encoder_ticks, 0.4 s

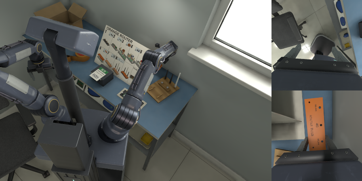R joints 10 62 -31 43 30 70 86, 657 -369 69, 17 30 -94, 87 -49 0, 58. L joints -8 -11 -14 126 -25 66 29, 280 299 213, 0 0 -100, 41 -91 0, 110. Torso joints 486. Base. Camera -443 -239 1119, 62 0 -79, 11 -99 8
2164,2755,1697,2539,2394,2844,3026,58,1957,1918,1894,3476,1763,2795,2378,110,486,0,0,2048

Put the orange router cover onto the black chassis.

2126,2610,1642,2622,2386,2913,3028,48,1957,1918,1894,3476,1763,2795,2378,110,486,0,0,2048
